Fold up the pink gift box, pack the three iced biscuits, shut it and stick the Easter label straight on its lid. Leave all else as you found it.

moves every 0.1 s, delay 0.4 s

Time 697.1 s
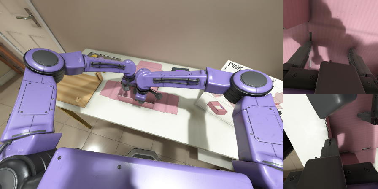C556 R499639326491600503530499596003e581565296 L483653357500600500595500470094e425558313 E507556

R499516500
hold
hold
R501516502 L498502499
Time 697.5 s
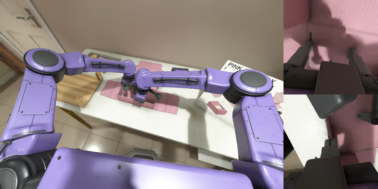C556 R499639326491600504530499596002e580565296 L483653357500600501595500470094e425558313 E507556

R502516503 L498495499499502501500
L499487500499508501500
R502516502499500500500 L501479503500515500500
R502516501 L501477504500520500500
L500477505500521500500
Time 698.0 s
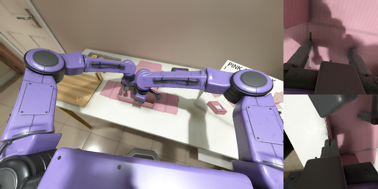C556 R499639326491599505530498596003e580565297 L483653357500600501595500470094e425558313 E507556

L499478507499522500500e492497497
L498478509499522500500e493499498
L496479511499521500500e493500498
L495480512500521501500e495498498
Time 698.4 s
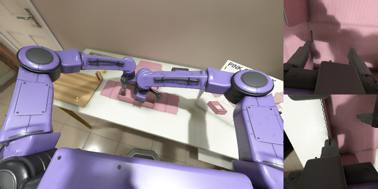C556 R499639327490599504529499596002e581565296 L483647357500600501590500457094e423555312 E507556

L495481513500521501500
L494483514500522500500
L494488517499521500500
L493494522499521500500
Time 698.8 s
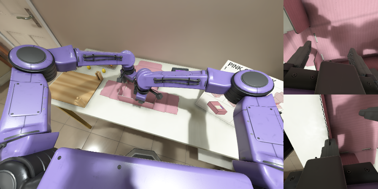C556 R500639327490599504529499596002e581565296 L482639359500600500575500434094e421554311 E507556

L494499525500521500500
L494502526500522500500
L494501526500522500500
L493502525500521500500e508515506
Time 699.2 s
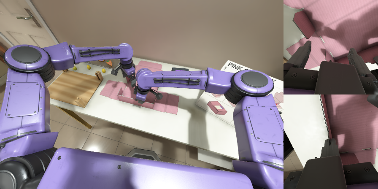C556 R499639327490599504529499596002e581565296 L480632363500600501556501417094e419554311 E507556

L494503524500521500500
L494507523500521500500
L496513518500521500500
L499519513500521500500
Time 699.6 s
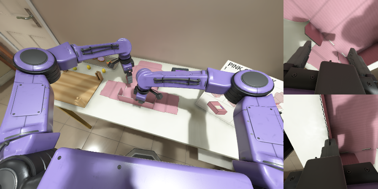C556 R500639327490599504529499596002e581565296 L478631371500600500532500405094e422557312 E507556

L499525509500522501500
L500525509500521500500
L500523508500520500500
L500520507500516500500
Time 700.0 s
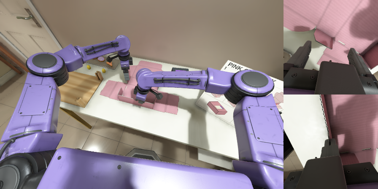C556 R500639327490599504529499596002e582565296 L476632378501600500506500400094e425562314 E507556

L498514501501511500500e496510501
L498508495
L497501491
L497496491
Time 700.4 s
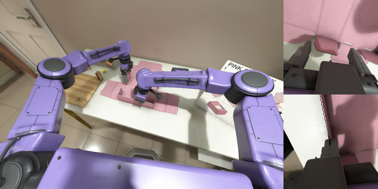C556 R500639327490599504529499596002e581565296 L476640380500600500480500402094e428568315 E507556

L497493491
L497490489
L495489485
L494489481
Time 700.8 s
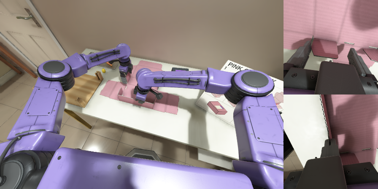C556 R500639327490599504529499596002e582565296 L475643379501600501471501404094e425569314 E507556

L493491478
L492494476497500501495
L492499475495500502500
L492502475493500502488e487497494
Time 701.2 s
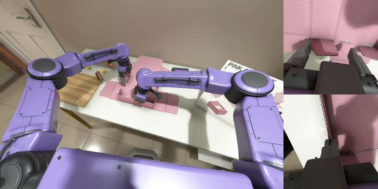C556 R499639326490599504529499596003e581565296 L474639375501600502471503404094e420566313 E507556

L492505477492500502500e490501496
L492510479492499502489
L493514483
L495517486496500501493
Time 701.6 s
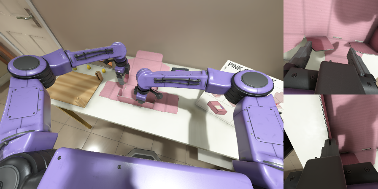C556 R499639327490599504528499596002e581566296 L472634368501600504471504404090e413561310 E507556

L496519489497500500500
L496520491498500500500
L497520495
L498519499
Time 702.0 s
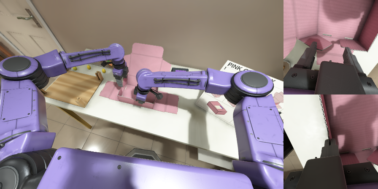C556 R499639327490599504528499596002e582566297 L470633361499600499471499404068e409561309 E507556

L499518502
L499517503
hold
hold
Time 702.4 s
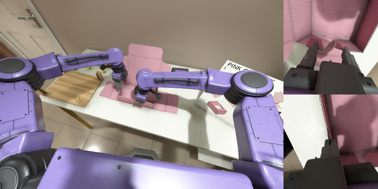C556 R500639327490599505528498596002e582566297 L469635358500600501471501404060e405561307 E507556

hold
L498517502495500501494
L498517501495499501488
L497516499
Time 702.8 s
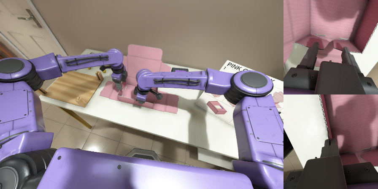C556 R499639327490599505528498596002e582566298 L469636357500600502471502404060e405561308 E507556

L497514499496499500495
L497514498
L497513498497499500500
hold
L497513498
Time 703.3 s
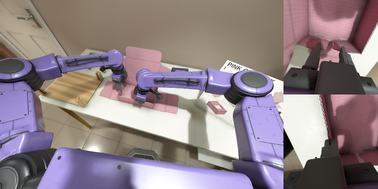C556 R499639327490599505528498596002e582566297 L468637356500600500471500404047e405561307 E507556

hold
hold
hold
R502513503499502499522
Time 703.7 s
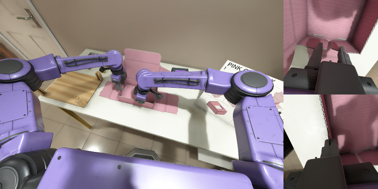C556 R499639326489599504528499596002e581566297 L468637355500600499472499404040e404561306 E507556

R502508503499502499524e501505500
R500491503e502497499
R501469501499502500500e505485497
R510467500499508500500e512479494
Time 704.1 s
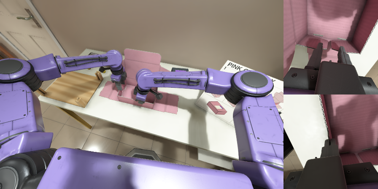C556 R499639326489599504528499596002e581566297 L467637355500600499472499404040e404561306 E507556

R520476500499515499505e517480492
R529487502498520499500e522484490
R532492502498522499503e523487489
R533496502498522499500e524490488
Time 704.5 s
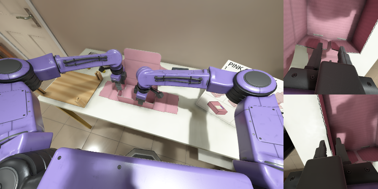C556 R500635326490599503530500595026e582565295 L467636354500600498472498404041e404560305 E507556

R533499502498522499503
R534501503498522499500
R533501503498522499500
R533501503498522499500e521494486
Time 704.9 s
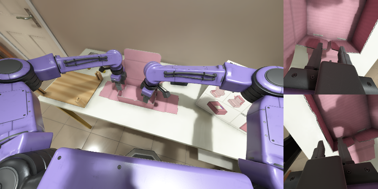C556 R510630326491600504552501586034e589559292 L467637354500600498472498404041e404561305 E507556

R533502503498522499496e519497487
R532506503498522498500e519499487
R532511503498522498494
R530514502498522499500
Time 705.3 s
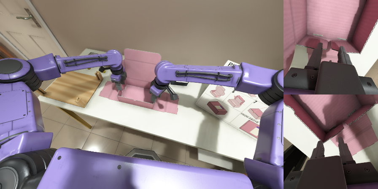C556 R522629326493600504573502569037e597556287 L467637354500600498472498404041e404561305 E507556

R530516502498522499494
R530516502498522499500
R530516502499522498494e515506489
R530516502499522499500e514506489
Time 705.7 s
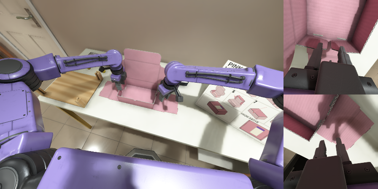C556 R534631327496600504589502546027e604554283 L467637354500600498472498404040e404561305 E507556

R530517501498522499494e514506489
R530516502498522499500e512503489
R530516502498522499500e511504490
R530516502499521499500e510504490
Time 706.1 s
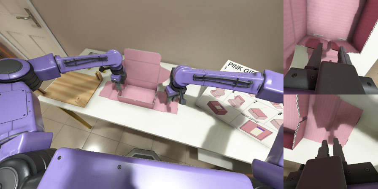C556 R544636327497600503598502521015e609555278 L467637354500600498472498404040e404561305 E507556

R529515502499521499491e510505490
R525513502499518499500e508505492
R518510502499514499500
R510506502
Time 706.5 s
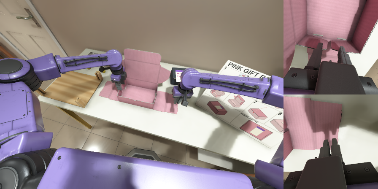C556 R555642327499600501600501494009e614557274 L467637354500600498472498404040e404561305 E507556

R504503502499503499500
hold
hold
hold
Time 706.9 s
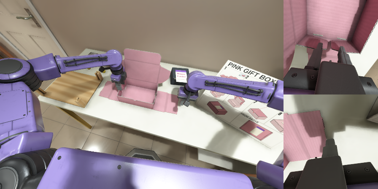C556 R564646327500600500596501473000e617559271 L467637354500600498472498404040e404561305 E507556

hold
hold
hold
R498500501
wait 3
R500506503
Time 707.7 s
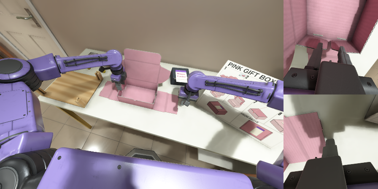C556 R564647327500600500596500472000e617558271 L467637354500600498472498404040e404561305 E507556

R500512503
R500519504
R500521504500499500500
R498518504
R496512503
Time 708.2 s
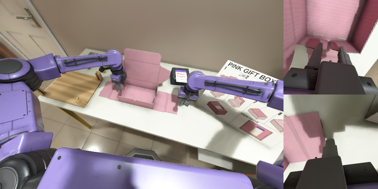C556 R564647327500600500596500472000e617558271 L467637354500600498472498404040e404561305 E507556

R493505503
R491502503e497504504
R492501503e498504503
R495500503e499501501
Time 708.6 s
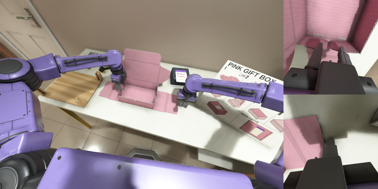C556 R564653328500600500596500473000e615561274 L467637354500600498472498404040e404561305 E507556

R496496502e501499499
R496492502e501496498
R495485503
R493480503
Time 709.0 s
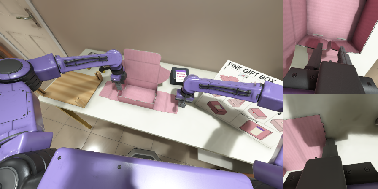C556 R562654328501600500596499473000e614562275 L467637354500600498472498404040e404561305 E507556

R489475504
R485473505
R479474507
R474476508e488490509
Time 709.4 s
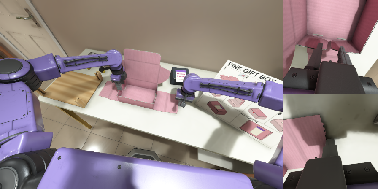C556 R562651328501600500596499473000e614561275 L467637354499600498472498404040e403561305 E507556

R468481510e484493513
R464488511
R462497511
R464504511
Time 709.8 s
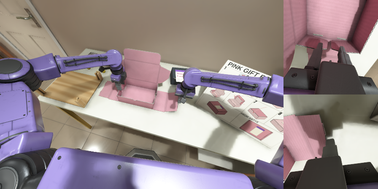C556 R559642330501600500596499473000e612556275 L467637354499600498472498404040e403561305 E507556

R471505509
R481504506
R497495502e502500499
R512487498500500501500
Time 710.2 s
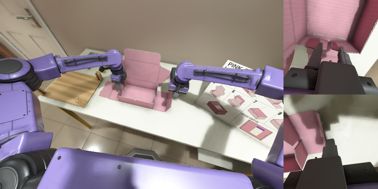C556 R548637333501600500596499473000e606553281 L467637354500600498472498404040e404561305 E507556

R532486493500500503500
R546494489501500505500e543505465
R552511488502500509500e550516457
R547523488503500511500e546525457
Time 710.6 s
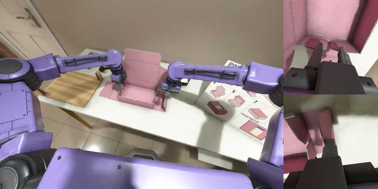C556 R541638334501600500596499473000e600553284 L467637354500600498472498404040e404561305 E507556

R531522492502500509500e530522470
R514512497501500505500e515513484
hold
hold
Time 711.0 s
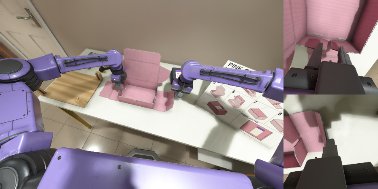C556 R554635331495600502596505473000e613554274 L468637354500600498472498404040e404561305 E507556

hold
R493520503501500504500
R487536505502500509500
R484536505502500511500
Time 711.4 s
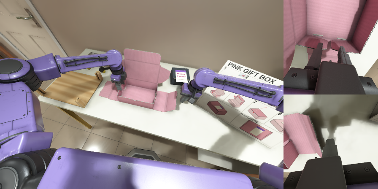C556 R562640328486599504595514473000e621560266 L467637354500600498472498404040e404561305 E507556

R485518506503500511500
R483501506504500513500
R481493506504500516500
R477487507504500516500
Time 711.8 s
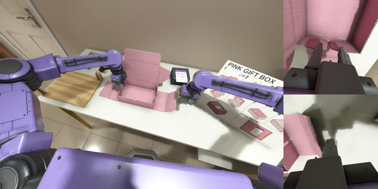C556 R560646329482598505595518474000e621562267 L467637354500600498472498404040e404561305 E507556

R473483508504500515526e504509495
R474479508504501513500
R478479507503501512540
R479480507502500509529
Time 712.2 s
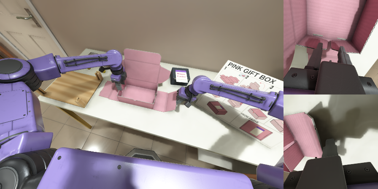C556 R555649330467594509591534475000e622567266 L467637354500600498472498404040e404561305 E507556

R475483508501500506522
R468486510501500504500
R463490512501500503496
R461494512500500501500e480495525
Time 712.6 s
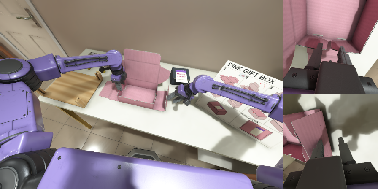C556 R546642333452587513583550476040e623569264 L467637354500600498472498404040e404561305 E507556

R460496512499500499496e476495528
R462499511499500496500e474494528
R464501511498500494500
R473505508497499489500
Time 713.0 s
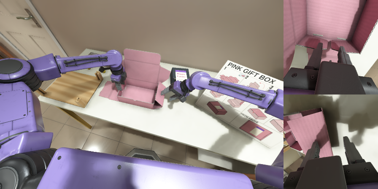C556 R537637335447583515580555477058e620568269 L467637354500600498472498404040e404561305 E507556

R482507506496500484503
R492509504495500481500
R497510503496501481497
R500510505501502483500e474486512
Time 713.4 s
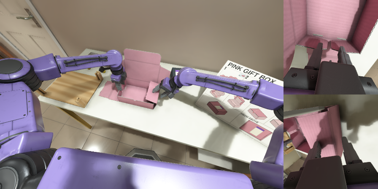C556 R523636339449585514582553477054e611565279 L467637354500600498472498404040e404561305 E507556

R500510507507503484492
R502512508513503484500
R504515508515504484490
R506518509516503484490
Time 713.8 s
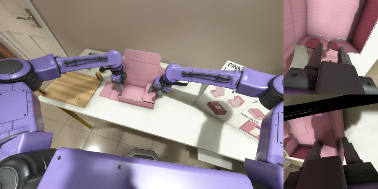C556 R519638340467594509590534474054e599559287 L467637354500600498472498404040e404561305 E507556

R504519509516503485497e472489507
R504515508514502486500
R505510506511501488496
R504506505508500490500
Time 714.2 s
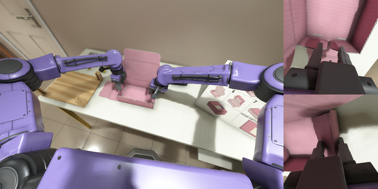C556 R520641342487597521595518474037e590552290 L467637354500600498472498404040e403561306 E507556

R505505505507500490490
R509506503507501490487
R510506502506500490490
R510508502503500490490
